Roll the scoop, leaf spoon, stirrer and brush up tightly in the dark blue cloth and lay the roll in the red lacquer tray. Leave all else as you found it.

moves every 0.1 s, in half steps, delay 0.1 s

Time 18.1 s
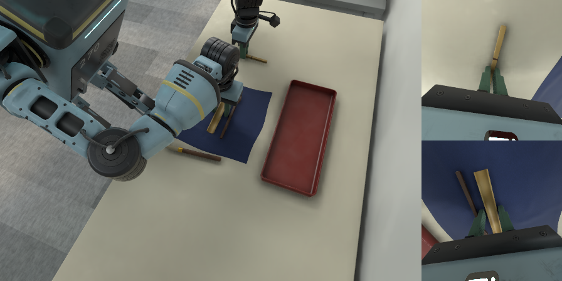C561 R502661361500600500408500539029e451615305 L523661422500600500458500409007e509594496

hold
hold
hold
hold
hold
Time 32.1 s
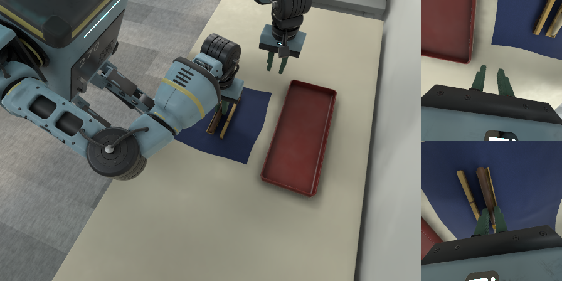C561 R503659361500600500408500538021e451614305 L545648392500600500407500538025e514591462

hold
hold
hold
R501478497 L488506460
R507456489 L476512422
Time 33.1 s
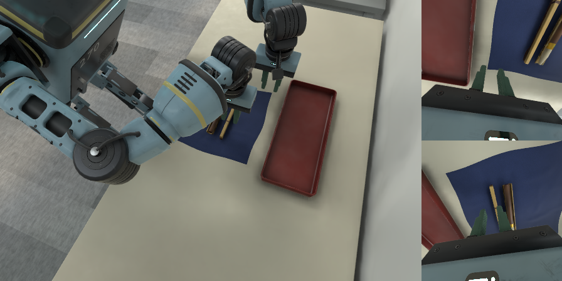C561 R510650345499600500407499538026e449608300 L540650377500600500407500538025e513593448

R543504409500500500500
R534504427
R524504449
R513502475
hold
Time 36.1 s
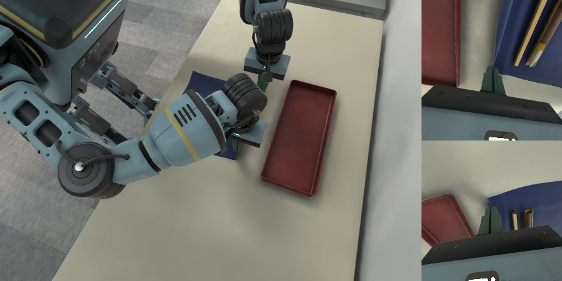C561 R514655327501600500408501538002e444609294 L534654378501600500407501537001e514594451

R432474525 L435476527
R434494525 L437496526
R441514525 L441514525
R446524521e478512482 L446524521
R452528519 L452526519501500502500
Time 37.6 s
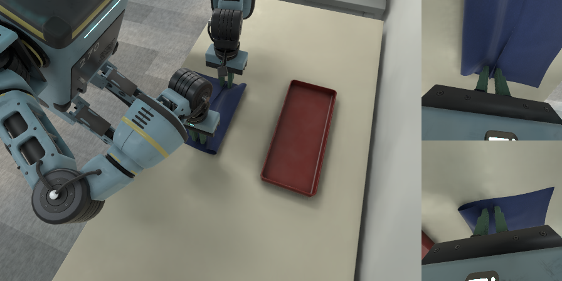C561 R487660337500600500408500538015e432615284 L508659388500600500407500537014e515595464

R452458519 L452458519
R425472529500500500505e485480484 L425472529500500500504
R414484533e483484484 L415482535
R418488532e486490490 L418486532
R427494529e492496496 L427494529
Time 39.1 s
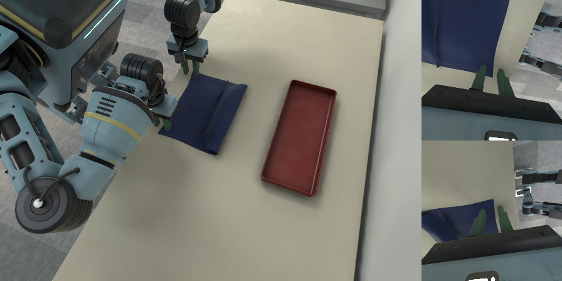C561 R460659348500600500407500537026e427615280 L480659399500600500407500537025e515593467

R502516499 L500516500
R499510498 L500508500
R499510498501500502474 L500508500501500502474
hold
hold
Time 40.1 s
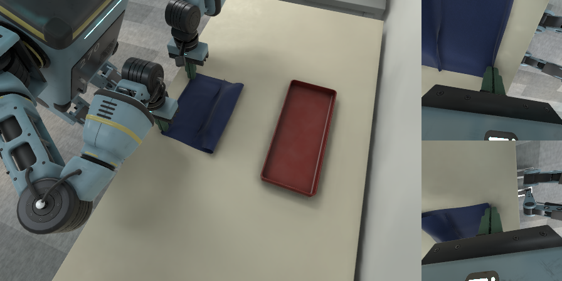C561 R461661348501600500407501537002e426617280 L480661399500600500407500537001e515594466

R519476492 L521474493
R543442483 L544440486
R563426474 L566428477
R573436471e521442508 L577438472
R586452467e521438508 L588452466
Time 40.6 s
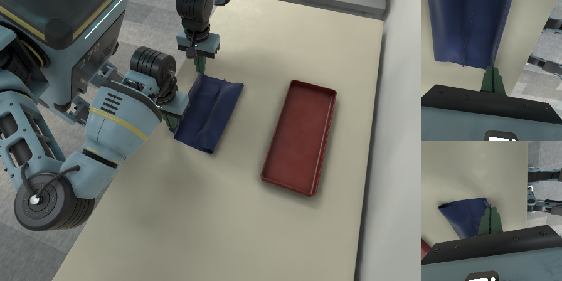C561 R470650344500600501407499537002e429611280 L490649395499600500407499537001e514590468

R596466464e526456515 L596466464
R597486461e530482522 L596488464
R595502462e531496526 L593504463
R590520466e529504527 L588522466501500497500
R584532468 L583532470
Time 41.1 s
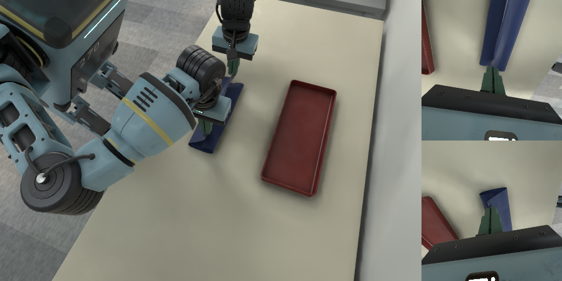C561 R495645335499600501407499537002e436602285 L515644385499600500407499537001e514587463

R571542472 L571542474
R558548478 L558550478
R547548481 L545548482
R537544484 L536542487
R530534489 L530532489
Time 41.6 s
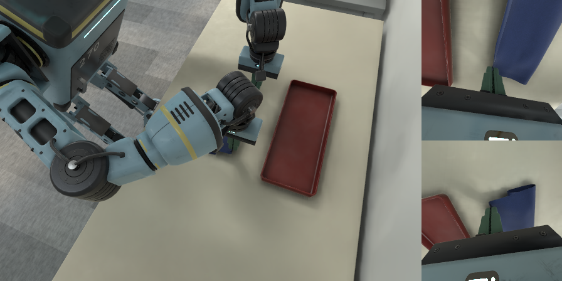C561 R512656328499600500407499537002e443606292 L531655379499600500407499537001e514594454

R524524490499500498513 L524524490499500498513
R515512493 L515512493
hold
hold
R499496503 L498496501
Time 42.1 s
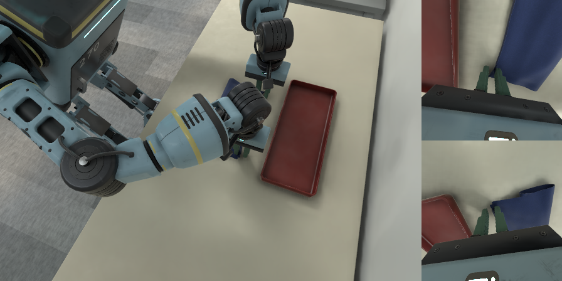C561 R516660326500600500407500537015e445608295 L535660378500600500407500537014e513597450

R495474504 L494474502
R487450506500500500511 L487452506500500500511
R464452513e485476479 L465452515
R441470520500500500517e476484470 L444468522500500500517
R432480525 L432480525
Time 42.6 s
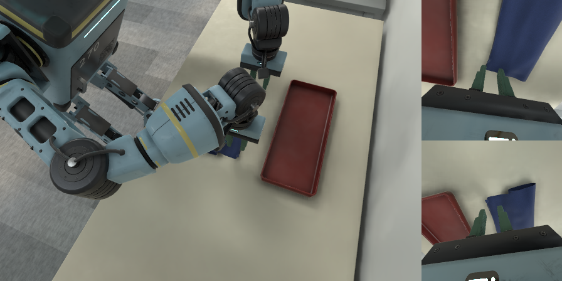C561 R511652328500600500407500537033e444605293 L530651380500600500407500537032e514593453

R434484525 L436484524e501484531
R459490515 L461490516e500488521
L485496507e500494506
Le500500500
hold
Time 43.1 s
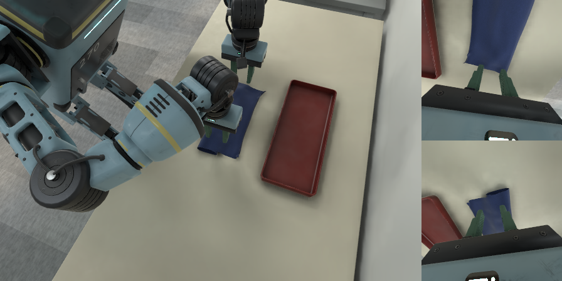C561 R500649332501600500407501537036e438604287 L519648384501600500407501537036e514590460

hold
hold
R498524501 L498524501
R496548499 L499546503
R496556499 L499554504
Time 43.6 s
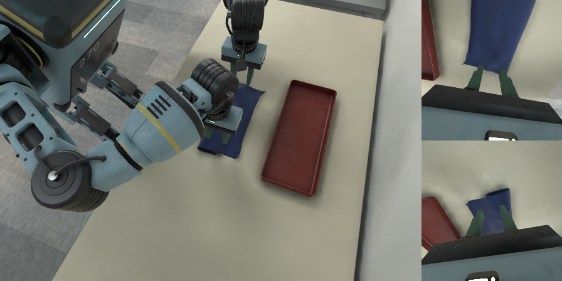C561 R500652333500600500407500537036e438605287 L519652384500600500407500537036e514591460

R497546499 L501548502
R500534500 L500536500
R500522500 L500522500
L500508500
R500506500 L500508500
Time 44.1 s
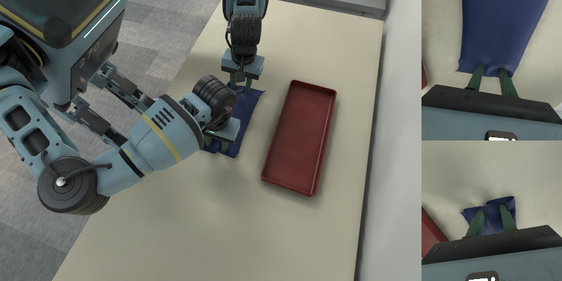C561 R499661332500600500407500537036e437610287 L519660384500600500407500537036e515596460

R502506499499500503490 L500508500500500500490
R502506499498500501490 L500508500500500500490
R502506499500500500490 L502508499500500500490
R500506500500500500490 L502508499500500500490
R502506499500500500492 L503508501500500500490
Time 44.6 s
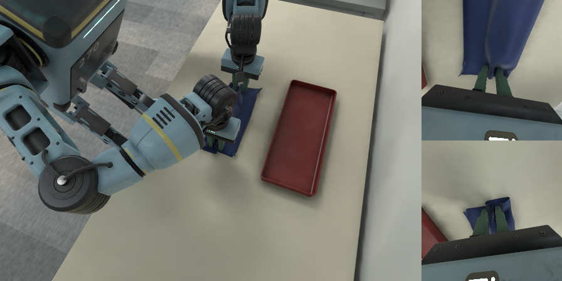C561 R499661333499600500407499537016e437610287 L519660384500600500407500537016e515596460

R501506497500500500492 L503508501500500500492
R501506497
R499506498500500500495 L501508502500500500495
hold
L501508502
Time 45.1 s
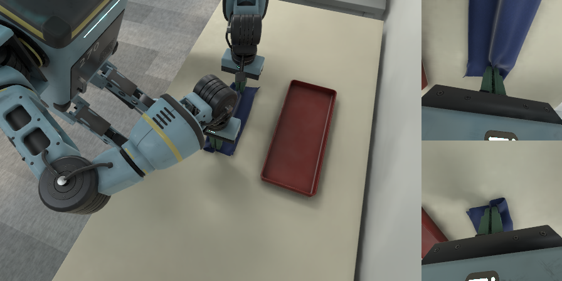C561 R499661333500600500407500537003e437610287 L519660384500600500407500537003e515596460

hold
hold
hold
hold
hold
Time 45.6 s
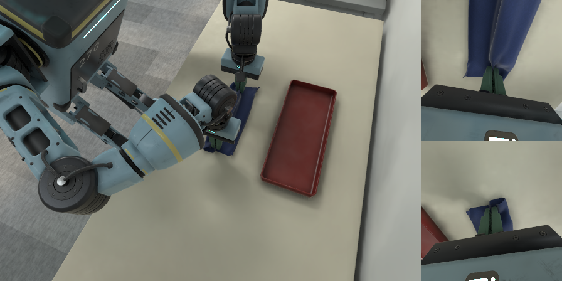C561 R499661333500600500407500537003e437611287 L519660384500600500407500537003e515596460

R497502499 L499504503
R490484501 L491486505
R479466507 L480466510
R464458513e490476487 L465458515e499470517
R453468519 L453468519
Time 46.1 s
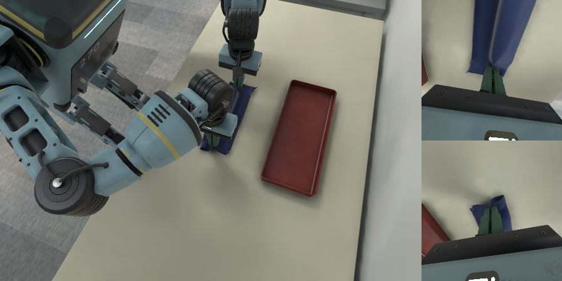C561 R497658333500600500407500537003e436609286 L517657385500600500407500537003e515595461

R447484519 L448484520
R443500520 L446500521
R447514519 L450514520
R455524518 L455524518
R470530511 L469528514
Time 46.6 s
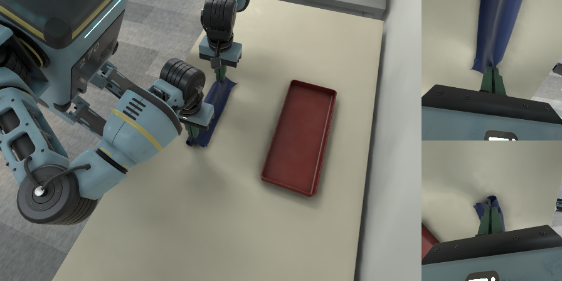C561 R482655339500600500407500537003e431608282 L502655391500600500407500537003e514592466

R483528505500500500512 L481528508500500500512
R492518502 L492518502
L498506501
hold
R500496500 L502496499
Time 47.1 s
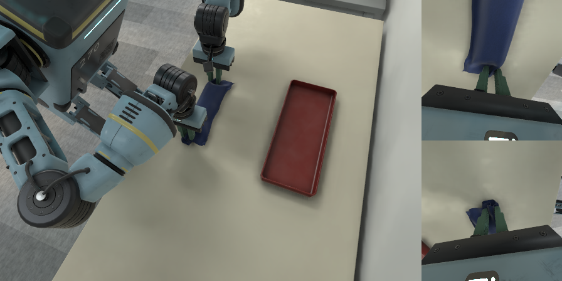C561 R479660340500600500407500537015e430611281 L499659393500600500407500537015e515595467

R502474499 L502474499
R506450498500500500540 L506450498500500500540
R515446493500500500540 L515446495500500500540e497468497
R522460491500500500540 L522460491500500500540e498476492
R517478495500500500540e508482504 L517480493500500500538e498486494
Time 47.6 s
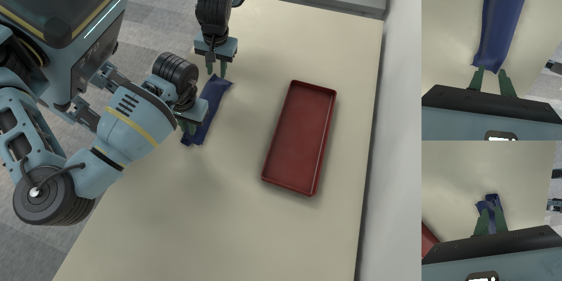C561 R481650339500600500407500537015e431607281 L501650392500600500407500537039e514590467

R508494498500500500540
R502498499500500500540
R498502501498500501540 L500502500
R500500500500500500531
hold
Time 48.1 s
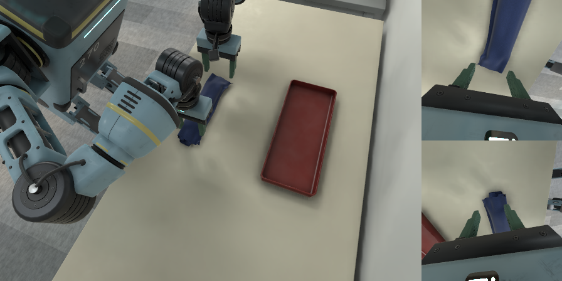C561 R483649339500600500407500537061e432605282 L503648391500600500407500537070e514588466

R499500498500500500500
hold
R500500500
R501504502500500500510 L500504500500500500510
R493524504 L496524501
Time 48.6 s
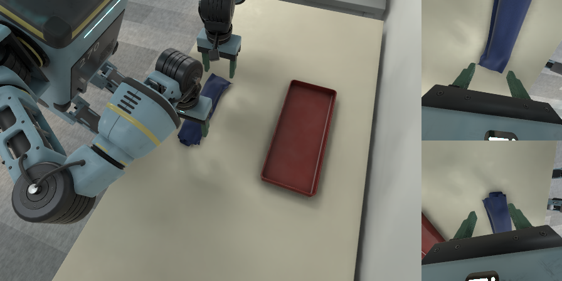C561 R483649339500600500407500537077e432605282 L503648391500600500407500537070e514588466

R487546504 L494546502
R489554504 L496554501
R497548503 L498548501
R498536501 L500536500
R500522500 L500520500
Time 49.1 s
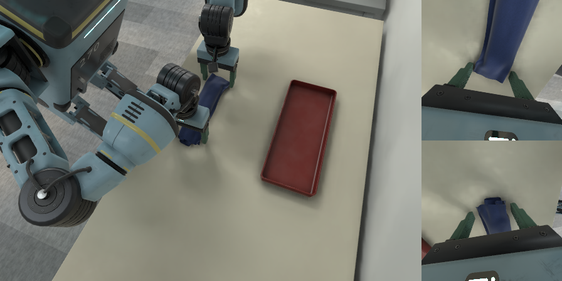C561 R481660340500600500407500537080e430611282 L502660391500600500407500537080e515594466

R500510500 L500508500
hold
hold
R500504500500500500460 L500504500500500500460
R500504500500500500460 L500504500500500500460
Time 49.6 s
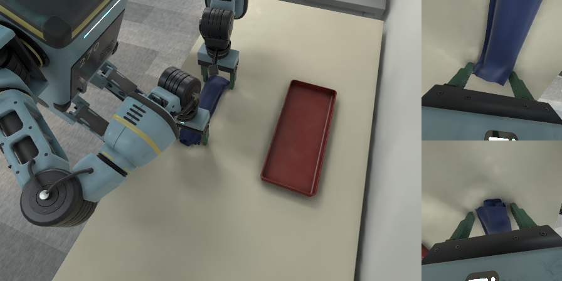C561 R481662340499600500407499537080e430612282 L502661391500600500407500537080e515595466

R502504499499500498460 L502504499499498498460
R502504499499500498490 L502504499500498500490
R504504499500500500490 L504504499500500500490
R500504500501500502490 L504504499500500500490
R502504499499500498490 L496504501500500500460
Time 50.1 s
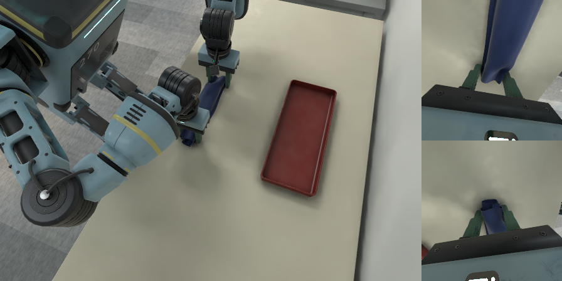C561 R480662340499600500407499537043e430612282 L502661391500600500407499536048e515595466

R502504499499500498490 L500504500499500498490
R501504497500500500490 L502504499499500498491
R503504497500500500490 L504504499500500500495
R503504497500500500490 L500504500500500500491
R502504499499500498491 L504504499500500500495
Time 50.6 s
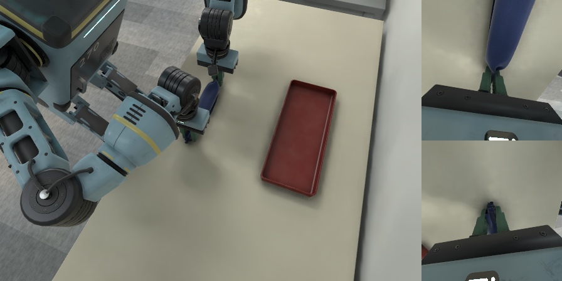C561 R480662340499600500407499537014e430612282 L501661391500600501407500536005e515595465

R502504499501500497493
hold
hold
hold
hold
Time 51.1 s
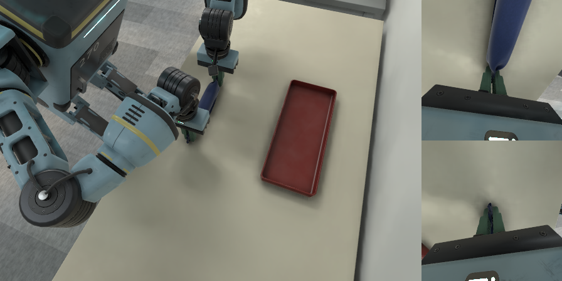C561 R480662340500600500407500537007e430612282 L502661391500600501407499537005e515596465

hold
hold
hold
hold
hold
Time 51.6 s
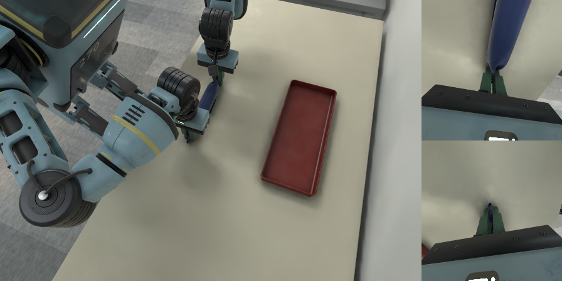C561 R480662340500600500407500537007e430612282 L502661391500600501407499537005e515596465

hold
hold
hold
hold
hold
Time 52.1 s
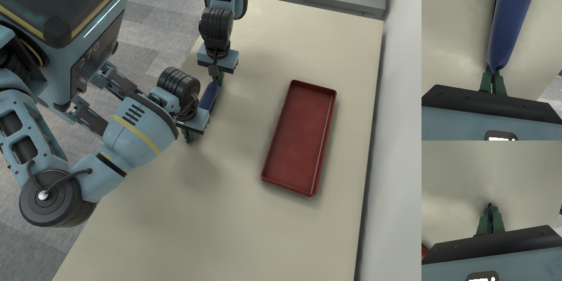C561 R480662340500600500407500537007e430612282 L502661391500600501407499537005e515596465

hold
hold
hold
hold
hold
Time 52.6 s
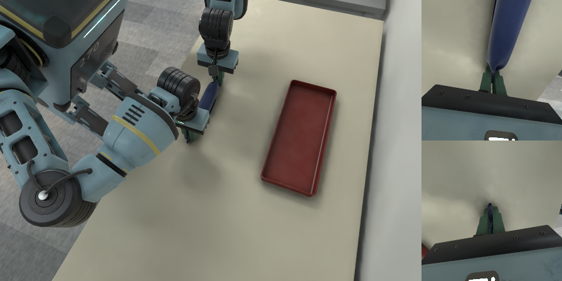C561 R480662340500600500407500537007e430612282 L502661391500600501407499537005e515596465

hold
hold
hold
hold
hold
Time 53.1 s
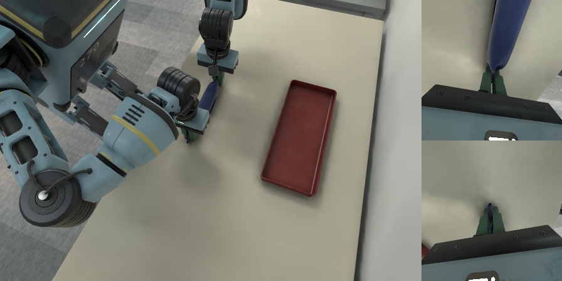C561 R480662340500600500407500537007e430612282 L502661391500600501407499537005e515596465

hold
hold
hold
hold
hold
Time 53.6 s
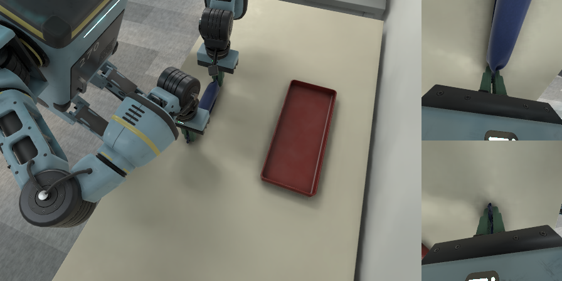C561 R480662340500600500407500537007e430612282 L502661391500600501407499537005e515596465

hold
hold
hold
hold
hold
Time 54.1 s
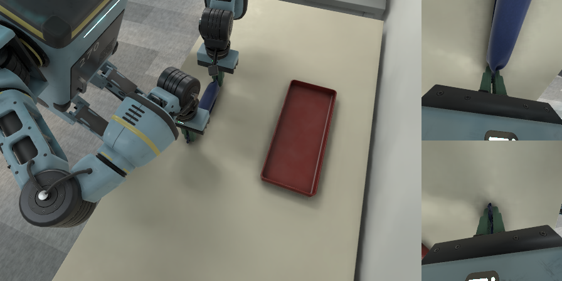C561 R480662340500600500407500537007e430612282 L502661391500600501407499537005e515596465

hold
hold
hold
hold
hold
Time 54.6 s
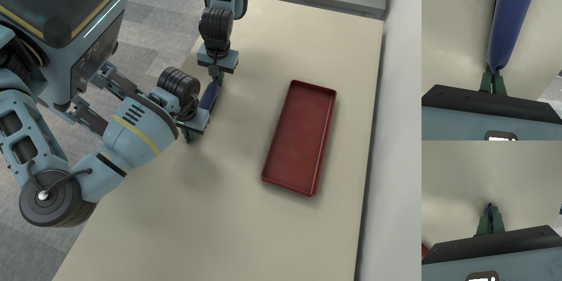C561 R480662340500600500407500537007e430612282 L502661391500600501407499537005e515596465

R510478497 L510478497
R521452493 L521454493
R538444488499500498500e517464507 L540446488499500498500
R555456481497500497500 L557454480498500494500
R578474474496500493500 L576472474498500492500
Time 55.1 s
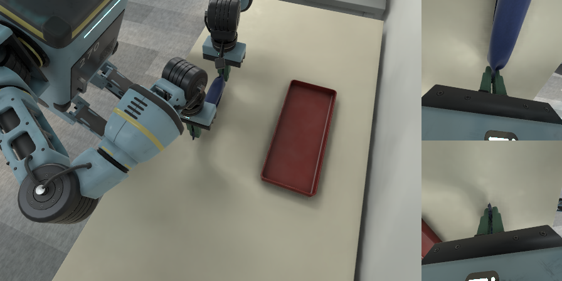C561 R487653338501600500407501537005e432608282 L508652389501600500407501536005e514592465

R594488471497500490500 L591488470495500491500e499492477
R599494469496500489500 L599496467495500489500e499492475
R599494467496500489500 L599496467496500489500
R599496467496500489500 L597496468496502489500
R601496467496500489500e538488541 L599496467495502489500
